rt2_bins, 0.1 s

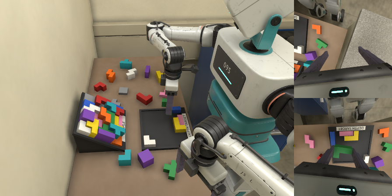R 304 -109 103, 0 -1 -100, 28 96 0, 71. L 329 282 139, 0 0 -100, -34 94 0, 128. Base. Camera 526 560 778, -13 -73 -67, -99 17 1

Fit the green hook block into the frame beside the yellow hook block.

0 127 138 123 128 128 138 131 128 128 128 128 128 128 0 128 128 128
